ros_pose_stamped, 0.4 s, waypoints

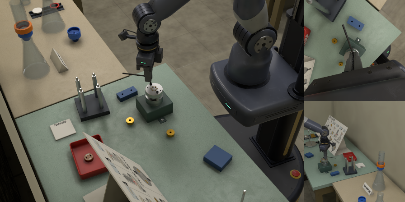R 426 -18 136, 0 0 -100, -54 -84 0, 3. Base. Camera 741 886 1009, -24 -66 -72, -93 36 -2
pose: {position: {x: 0.4260, y: -0.0178, z: 0.1363}, orientation: {x: -0.959, y: 0.283, z: 0.000, w: 0.001}}
gripper: {position: 0.0035}
base: {forward: 0.0000, left: 0.0000, turn_left: 0.000}

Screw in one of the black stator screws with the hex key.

pose: {position: {x: 0.4216, y: -0.0215, z: 0.1359}, orientation: {x: -0.745, y: 0.667, z: 0.001, w: 0.002}}
gripper: {position: 0.0000}
base: {forward: 0.0000, left: 0.0001, turn_left: 0.000}
